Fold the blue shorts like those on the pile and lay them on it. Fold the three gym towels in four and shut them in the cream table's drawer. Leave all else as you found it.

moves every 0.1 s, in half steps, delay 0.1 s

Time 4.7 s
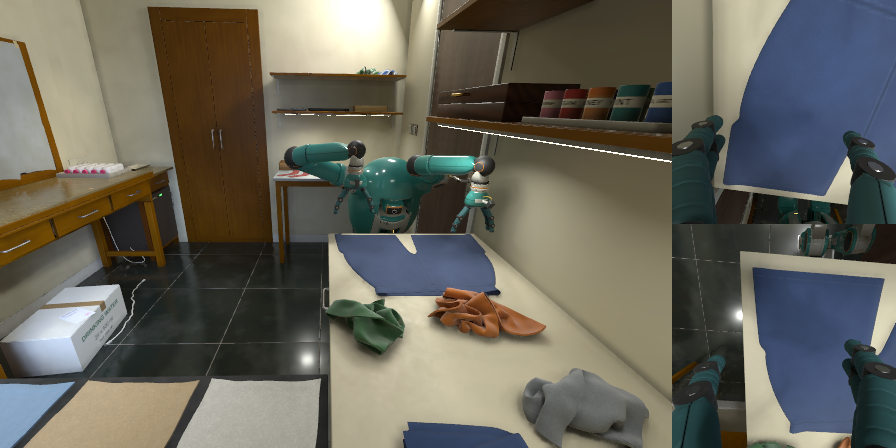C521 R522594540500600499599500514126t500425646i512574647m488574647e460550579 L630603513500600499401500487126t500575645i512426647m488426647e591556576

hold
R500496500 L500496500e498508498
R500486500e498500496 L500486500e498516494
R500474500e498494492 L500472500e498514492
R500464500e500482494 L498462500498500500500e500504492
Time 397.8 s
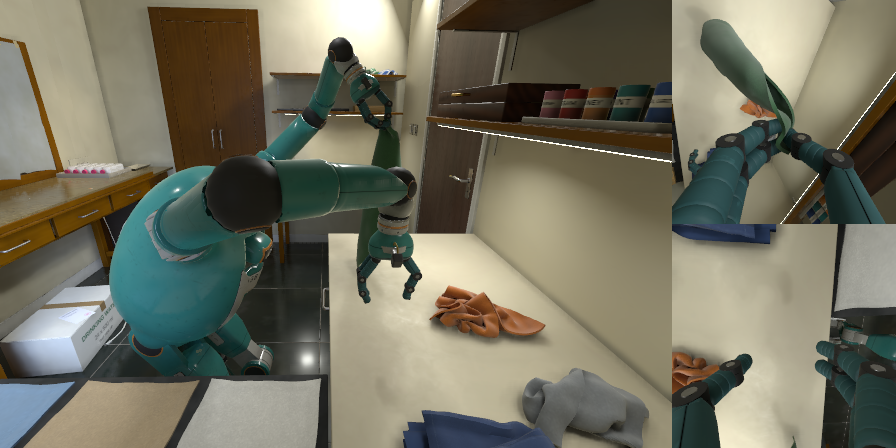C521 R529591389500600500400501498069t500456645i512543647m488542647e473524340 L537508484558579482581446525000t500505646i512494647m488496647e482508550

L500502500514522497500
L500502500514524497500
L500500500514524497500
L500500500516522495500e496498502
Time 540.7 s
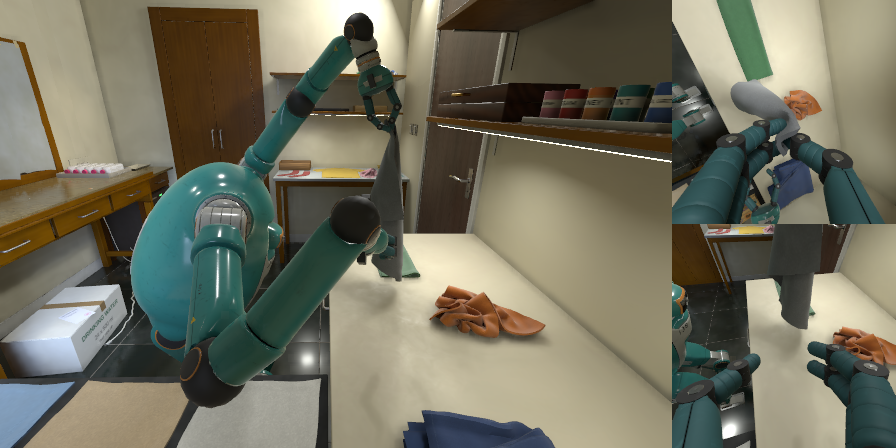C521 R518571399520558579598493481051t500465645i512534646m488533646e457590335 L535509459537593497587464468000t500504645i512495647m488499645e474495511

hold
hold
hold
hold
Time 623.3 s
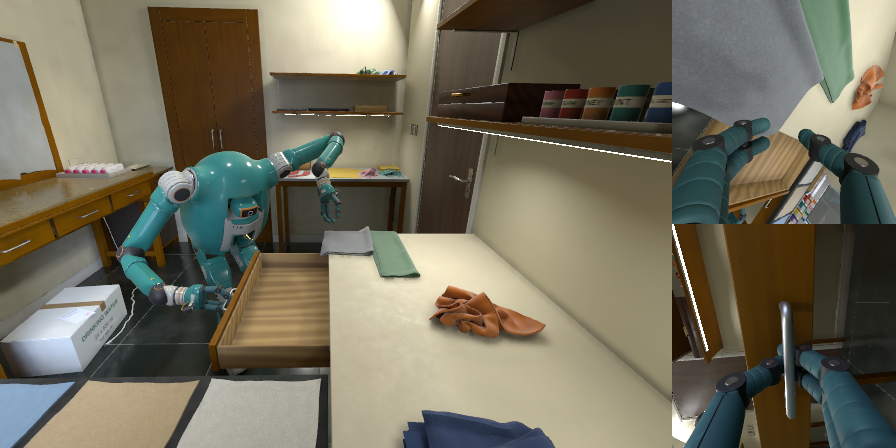C521 R412654473600507501493600500000t500500643i512501645m488503644e300638524 L502606551528574439553435446031t500524646i512477647m488477646e504539655

R477500500
R473500499
R473500499
hold
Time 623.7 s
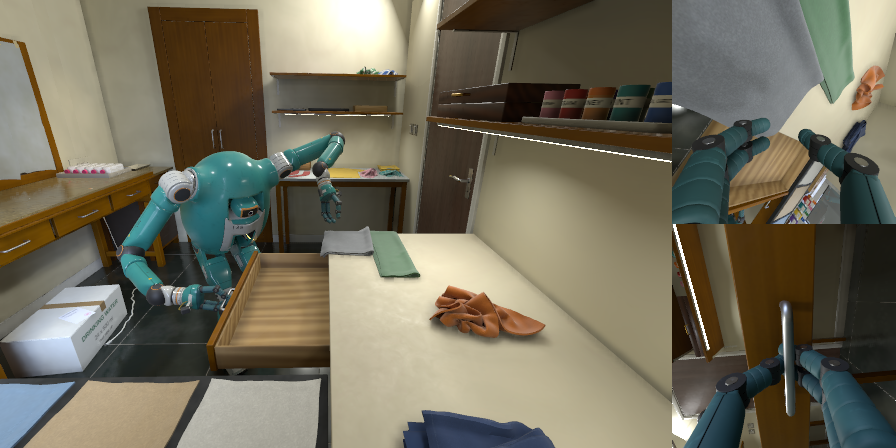C521 R410654474600507502493600499000t500500643i512502646m488503645e300637525 L502606551528574439554435446031t500524646i512477647m488477646e504539655

R473500499501502501500
hold
R476500499
R484500499
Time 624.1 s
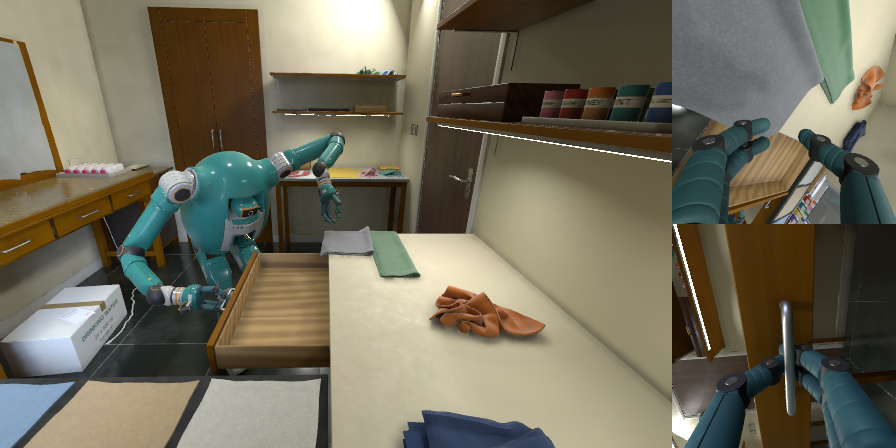C521 R410654474600507502493600500000t500500643i512503646m488504645e300638526 L502606551527574439554435446031t500524646i512477647m488477646e504539655

R494500500
R503500500
R511500500t500522485i500479488
Rm500483491
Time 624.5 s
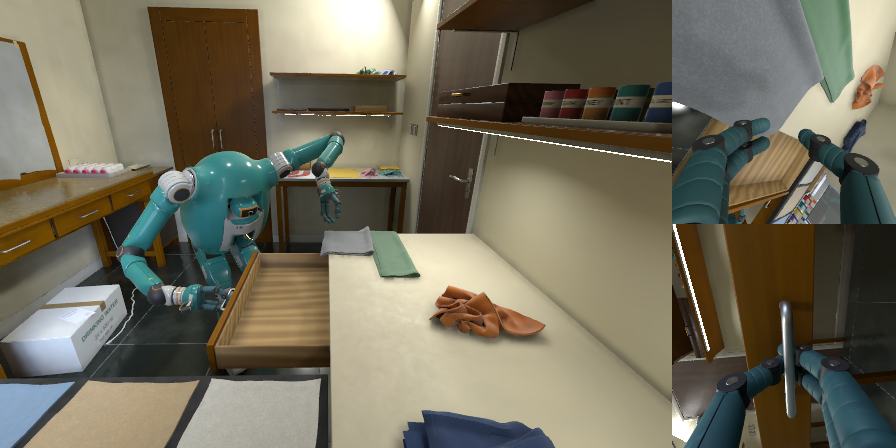C521 R411654473600507501493600500000t500501643i512501645m488503644e300638525 L502606551528574439553435446031t500524646i512477647m488477646e504539655

R503500500t500517489i500485491m500487493
Rt500516490i500486492m500488494
hold
Rt500517489i500485491m500487493
Rt500516490i500486492m500488494
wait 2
Rt500505495i500496496m500497497
Rt500483501i500516501m500515502
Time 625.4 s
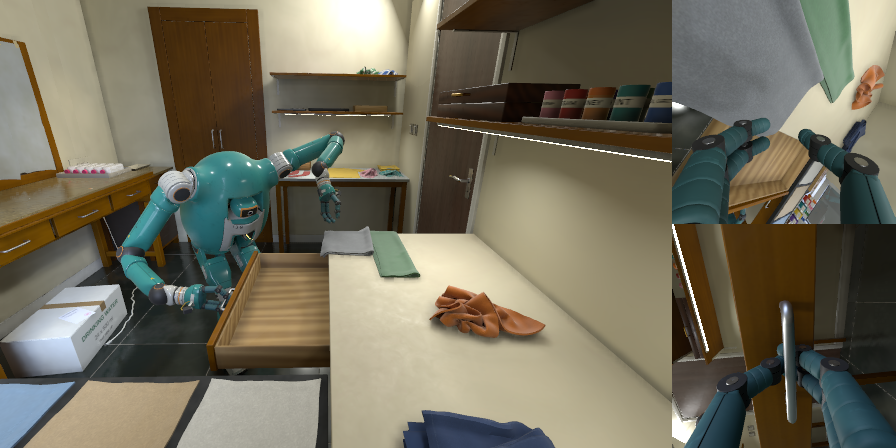C521 R412654474600507501493600500000t500501643i512501645m488503644e300638524 L502606551528574439553435446031t500524646i512477647m488477646e504539655

Rt500470502i500524501m500526502
Ri500522502m500523503
Rt500479501i500520501m500518501
Rt500491500
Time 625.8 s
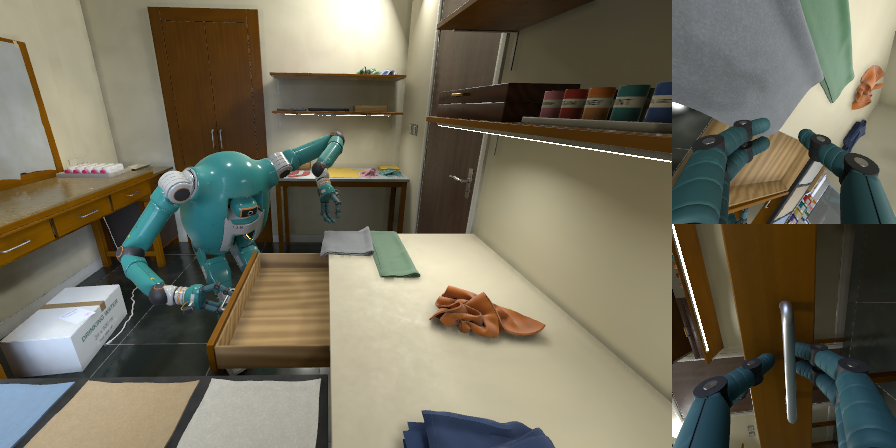C521 R412654474600507501493600500019t500481644i512516646m488519646e300638524 L502606551528574439553435446031t500524646i512477647m488477646e504539655

hold
Ri500502500m500501500
hold
Rt500501501
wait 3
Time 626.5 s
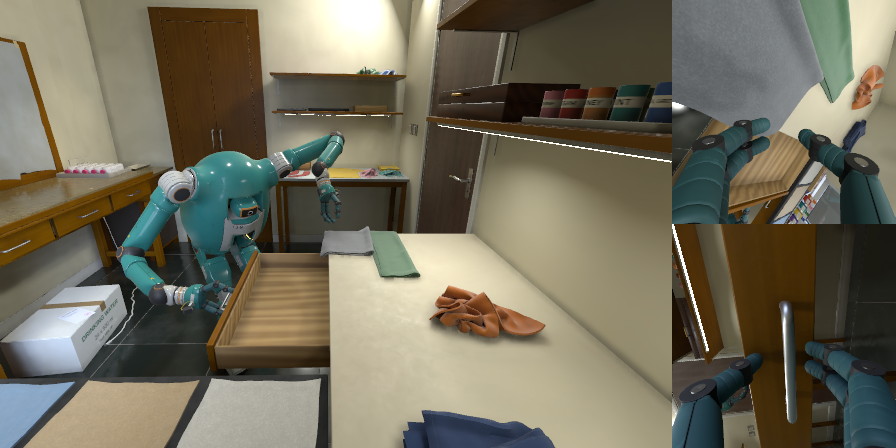C521 R412654473600507501493600500045t500468646i512531647m488531647e300638524 L502606551528574439553435446031t500524646i512477647m488477646e504539655

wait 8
R483500500
R465498499
R458498497
R459496499
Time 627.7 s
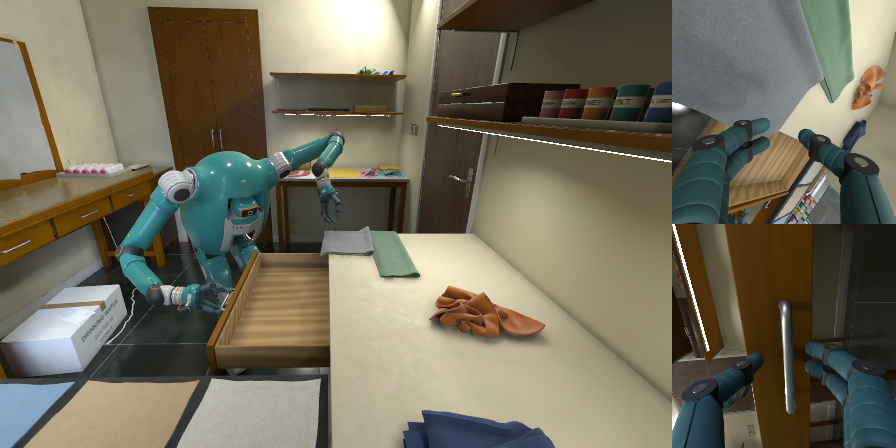C521 R409654473600507501493600500045t500469646i512531647m488531647e298637526 L502606551528574439553435446031t500524646i512477647m488477646e504539655

R462492502
R465484504
R466482506
R469482506
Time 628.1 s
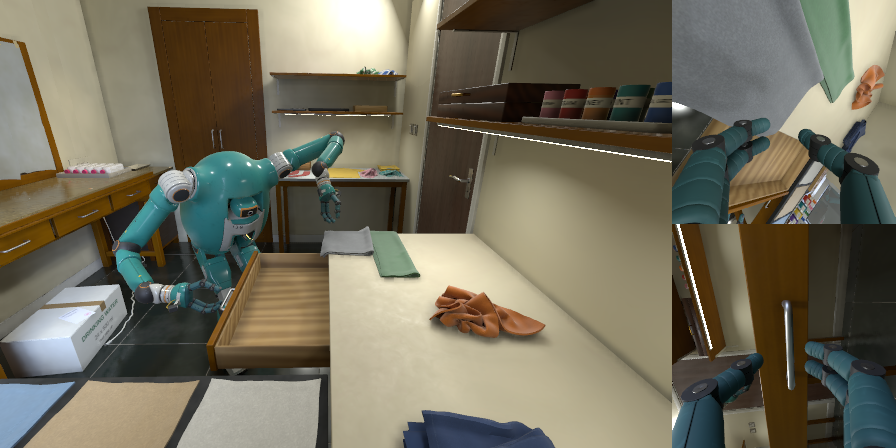C521 R400652474600508501492600500045t500469646i512531647m488531647e294634529 L502606551528574439553435446031t500524646i512477647m488477646e504539655

R482490504
R493496501
hold
hold
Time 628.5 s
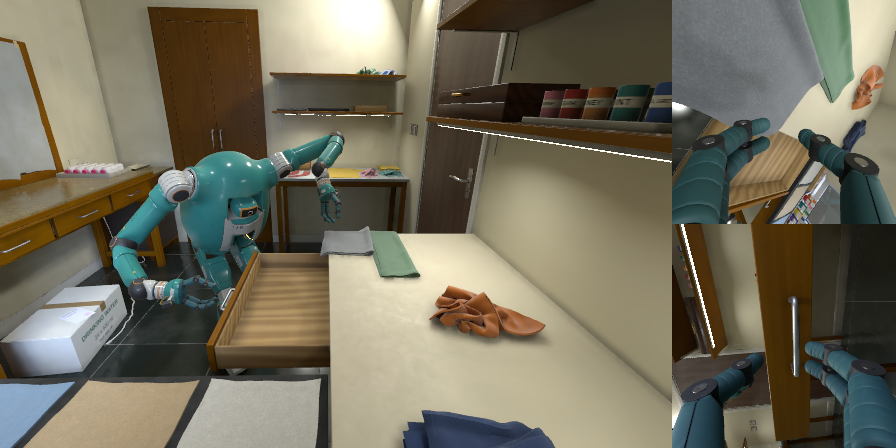C521 R395650475600508501492600500045t500469646i512531647m488531647e291632532 L502606551528574439553435446031t500524646i512477647m488477646e504539655

R499472496501502501500t500496500i500503500m500504500 L498504479499500499500t500504500i500496500m500496500
R496442493503504503500t500487500i500512500m500512500 L496506456497502497500t500512500i500487500m500487500e514474441
R494432492503506503500 L494508446496502496500t500519500i500481500m500481500e518482433
R500432492504508504500 L494510449493500496500e518494436
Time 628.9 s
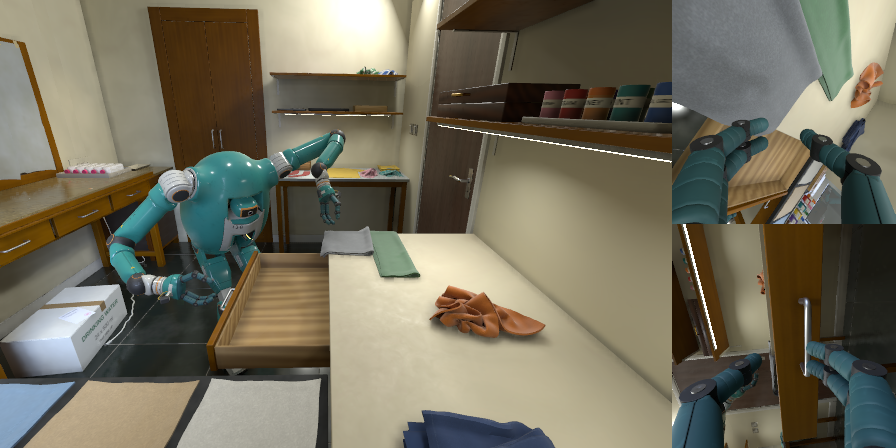C521 R395644474600509500491600501053t500464646i512534647m488535647e288628530 L501606546528573438552434446039t500529646i512473647m488473647e506536649

R514430491504510507500 L494508449490502493500e518504439
R531432494504512507500 L496508448487502490500e520514443
R540432494506512508500 L494510449486502489500e517518443
R542434494506512508500 L493510451486504489500
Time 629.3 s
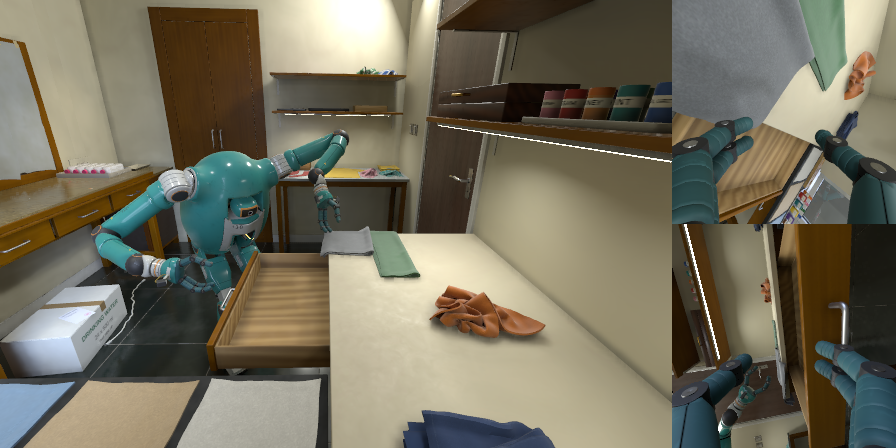C521 R398629472599514493487599505069t500456646i512543647m488542647e281617522 L500608535531567433548428450068t500543646i512458647m488458647e510536635

R549450496504512507500 L494508455484504487500
R557468497504510504500 L496506462484504487500
R561476498504510504500 L496508465483504489500
R559478500504510504500e577368391 L494508466483504489500
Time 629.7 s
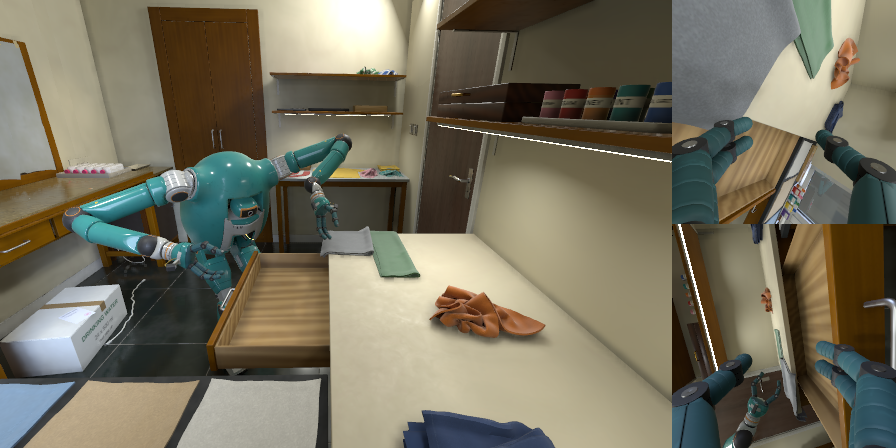C521 R407619471597519486482598509070t500456646i512543647m488543647e281590499 L498610525534558426541420456069t500544646i512458647m488458646e512540624

R551482500503508506500e576400423 L497506472486502489500
R540486497501506504500e565432449 L497504477489502492500
R534486497501506504500e554452463 L496504479489502492500
R524490496 L497504486
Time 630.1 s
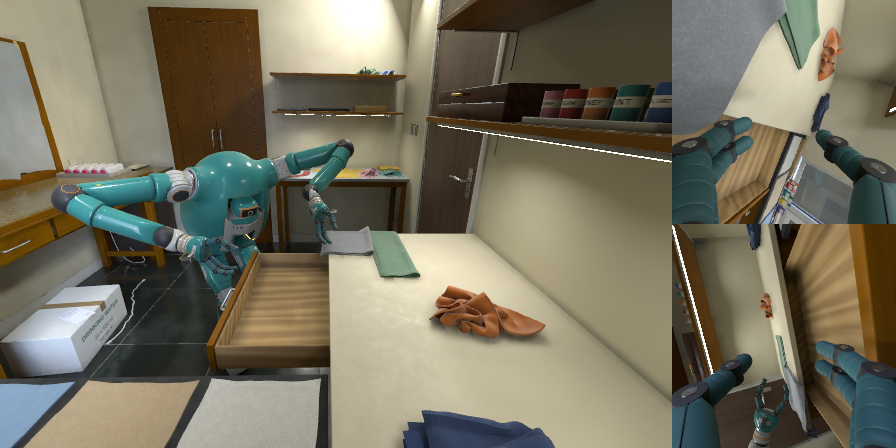C521 R419614471596523481480597513070t500456646i512543647m488543647e297567480 L498611518537547420534413465069t500544646i512458647m488458646e514545617

L500500494
hold
hold
hold
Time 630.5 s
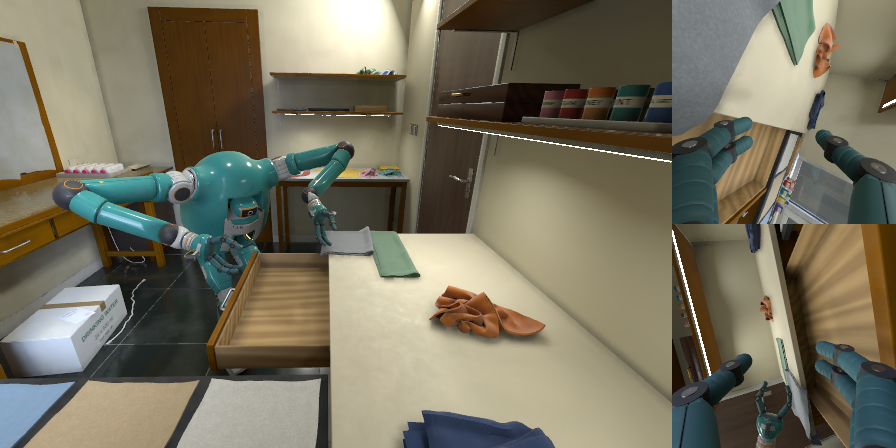C521 R423613470595524479479597515070t500456646i512543647m488543647e301565478 L497611516537542417531410468069t500544646i512458647m488458646e514547614

hold
hold
L501502501
R500500500500502500500
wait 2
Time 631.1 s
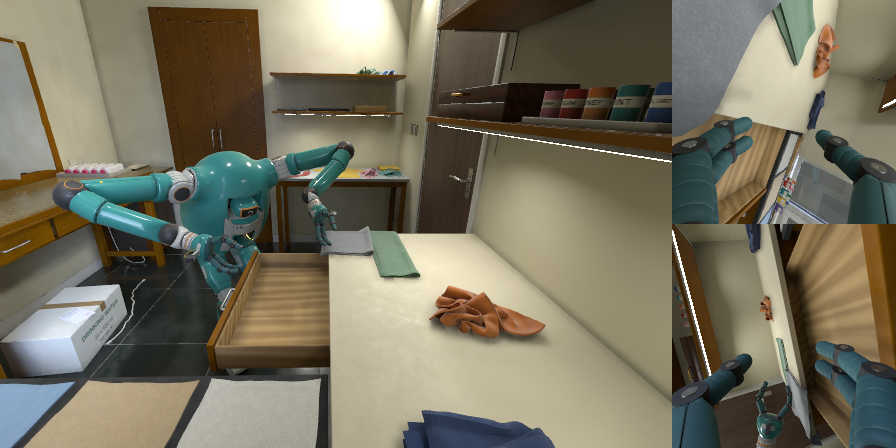C521 R423613470595524479479597515070t500456646i512543647m488543647e301565478 L497611516537542417531410468069t500544646i512458647m488458646e514547615

hold
Re510480496
Re518468493
Re517470494
